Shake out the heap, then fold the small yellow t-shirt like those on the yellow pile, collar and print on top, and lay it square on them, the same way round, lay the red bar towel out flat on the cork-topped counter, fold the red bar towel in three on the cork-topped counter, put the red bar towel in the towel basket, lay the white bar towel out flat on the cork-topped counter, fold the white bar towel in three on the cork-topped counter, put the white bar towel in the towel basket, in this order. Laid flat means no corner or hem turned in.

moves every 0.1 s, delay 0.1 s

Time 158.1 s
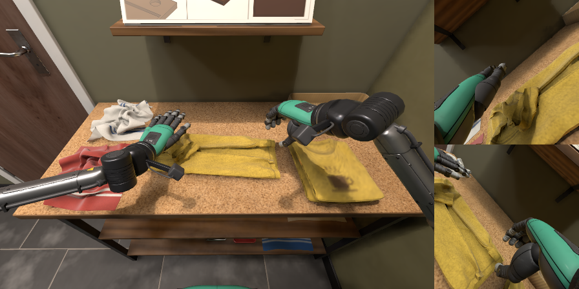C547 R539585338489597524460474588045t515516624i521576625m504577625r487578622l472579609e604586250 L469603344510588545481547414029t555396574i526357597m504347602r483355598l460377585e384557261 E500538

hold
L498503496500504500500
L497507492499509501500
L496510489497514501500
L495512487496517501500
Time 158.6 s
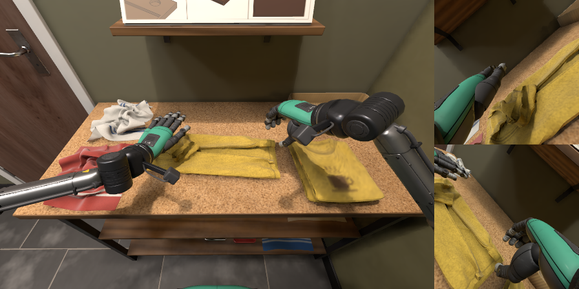C547 R539585338489597524460474588045t515516624i521576625m504577625r487578622l472579609e604586250 L468605342513589543473545415029t555396574i526357597m504347602r483355598l460377585e381555257 E500538

L495513488497516501500
L496513490497514501500t501500500
L498514493498509500500
L499513497499505500500
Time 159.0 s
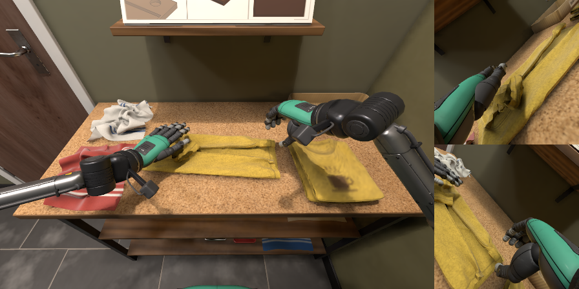C547 R539585338489597524460474588045t515516624i521576625m504577625r487578622l472579609e604586250 L467611337520591536453541422030t556396574i526357597m504347602r483355598l460377585e379552253 E500538

L500513498
L500512499
L500512499
L500512500e502503503
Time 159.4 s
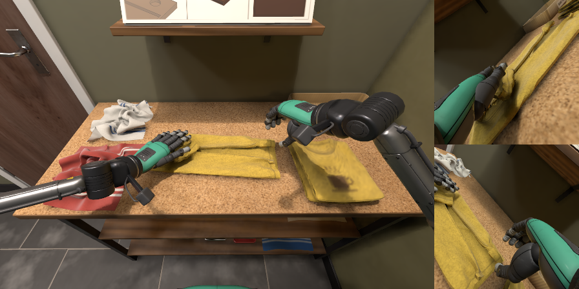C547 R539585338489597524460474588045t515516624i521576625m504577625r487578622l472579609e604586250 L467616336521591534451540423030t556396574i526357597m504347602r483355598l460377585e379554254 E500538

L500512500
L500511500
L500512499
L500510500
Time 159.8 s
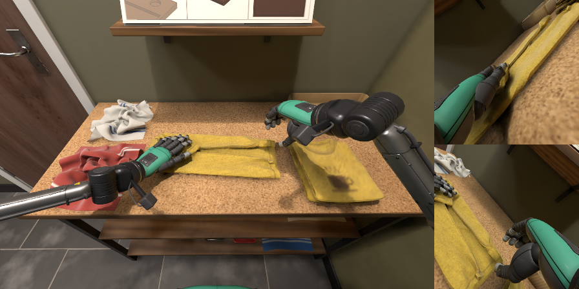C547 R539585338489597524460474588045t515516624i521576625m504577625r487578622l472579609e604586250 L467622336521591534451540422030t556396574i526357597m504347602r483355598l460377585e380556254 E500538

L500508500
L500506500
L500503499
hold
